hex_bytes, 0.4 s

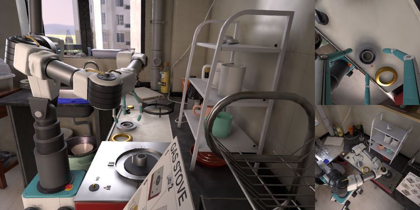R -145 404 963, 0 100 1, 31 0 -95, 111, tips 0 -62 200, 54 31 200, -54 31 200. Base. Camera 465, 1 32 95, 100 -3 0

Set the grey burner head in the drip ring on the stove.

7F47FC9107F67FA7FF5CE800800800800800800800800800800800800
